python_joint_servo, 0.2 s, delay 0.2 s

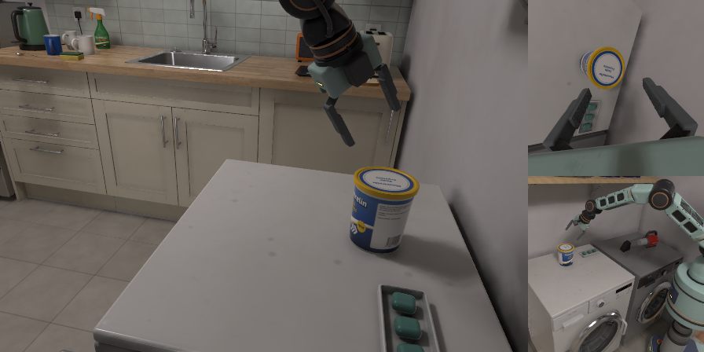R joints -1 51 -24 70 36 30 67, 821 -174 238, 56 -12 -82, 80 -18 57, 80. Torso joints 219. Camera 368 -558 415, 50 75 -44, 84 -54 4
arm.servo_j([-0.014, 0.887, -0.422, 1.227, 0.623, 0.518, 1.166])
arm.gripper.move(0.080)
torso.move(0.219)

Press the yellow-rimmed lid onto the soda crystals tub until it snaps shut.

arm.servo_j([-0.025, 0.847, -0.425, 1.278, 0.618, 0.512, 1.158])
